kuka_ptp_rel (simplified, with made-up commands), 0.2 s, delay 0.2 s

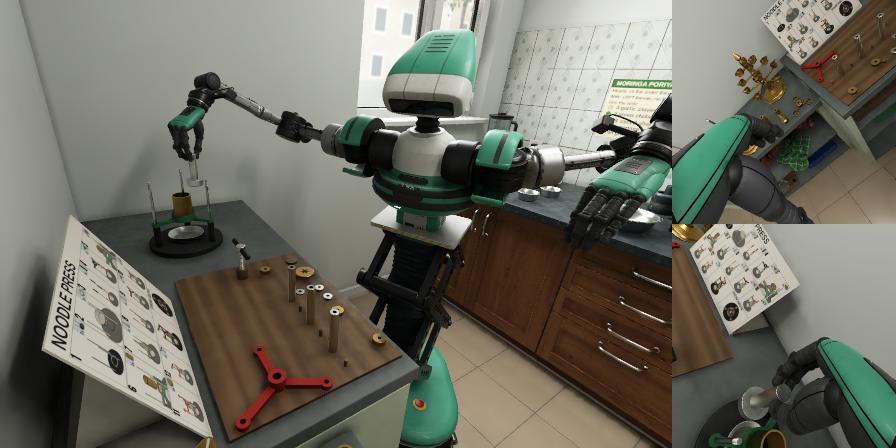R joints 78 97 -45 87 103 -80 -18, 434 -549 319, 0 0 -100, 98 20 1, 14, tips 15 33 124, 24 61 125, 6 62 126, -10 42 56, -22 42 51. L joints 79 123 -48 121 128 -72 -25, 322 411 321, 1 0 -100, -87 50 -1, 96, tips 15 12 123, 21 -106 124, 4 -106 125, -13 -107 122, -28 -104 102. Torso joints 231. Base. Camera 1003 339 539, -77 -51 -39, -57 82 5

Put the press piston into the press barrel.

R: PTP_REL {A1 0.58, A2 -3.35, A3 1.73, A4 -8.75, A5 -2.88, A6 -2.42, A7 -5.94}
R: GRIP(0.3)
